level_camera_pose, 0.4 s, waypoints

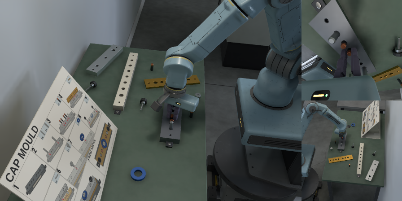R 100 686 715, -4 100 -8, -90 0 44, 11. Camera 724, 3 66 75, 100 -5 0
R525671429496600492410500544011

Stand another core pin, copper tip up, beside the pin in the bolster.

R525670429497600492410500544020
